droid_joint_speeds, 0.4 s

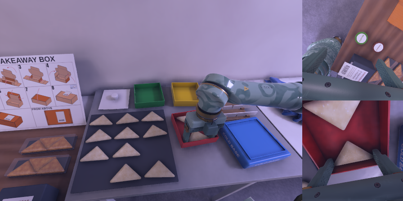R joints 69 68 -70 133 -137 112 37, 354 -274 28, -12 2 -99, -18 -98 0, 87. L joints 127 108 -98 138 148 -135 -8, 285 429 155, -1 0 -100, 100 0 -1, 110. Torso joints 235. Base. Head -21 46. Camera 187 -28 470, 66 -25 -71, -35 -94 0

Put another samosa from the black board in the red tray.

[-0.01, 0.00, -0.01, 0.00, -0.01, -0.01, 0.01, 0.07, 0.00, 0.00, 0.00, 0.00, 0.00, 0.00, 0.00, 0.00, 0.000, 0.000, 0.000, 0.000, 0.00, 0.00]
